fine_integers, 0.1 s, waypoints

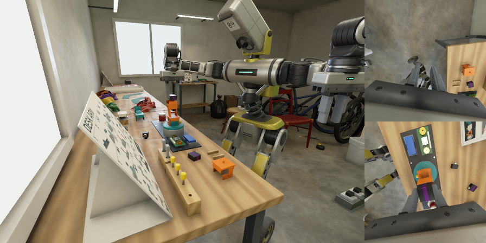R 420 -205 208, 1 1 -100, 95 -31 0, 35. L 329 391 213, -1 0 -100, 79 -61 -1, 26. Base. Camera 916 471 352, -60 -73 -32, -77 64 -1
42038,-20474,20826,-25365,-18500,-130,3491,32904,39072,21273,-28204,-13777,143,2638,0,0,0

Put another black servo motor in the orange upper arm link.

42064,-20756,20226,-25409,-18499,-129,2492,32918,38967,21378,-28230,-13721,142,2638,3,0,0
